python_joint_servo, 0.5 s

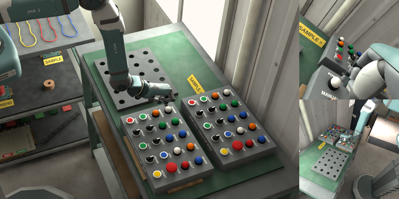R joints 25 75 99 -49 0, 592 -226 105, 27 -12 -96, 87 -40 29, 0, tips 21 44 80, 17 47 124, 6 44 74. Torso joints 938. Camera -113 -1072 1276, 41 56 -72, 82 -58 2
arm.servo_j([0.428, 1.317, 1.730, -0.851, -0.002])
arm.gripper.move(0.000)
arm.move_thumb(0.021, 0.044, 0.080)
arm.move_index(0.017, 0.047, 0.124)
arm.move_middle(0.006, 0.044, 0.074)
torso.move(0.938)

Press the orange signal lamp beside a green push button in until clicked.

arm.servo_j([0.445, 1.325, 1.838, -0.967, -0.004])
arm.move_thumb(0.022, 0.045, 0.081)
arm.move_index(0.017, 0.047, 0.125)
arm.move_middle(0.006, 0.044, 0.075)
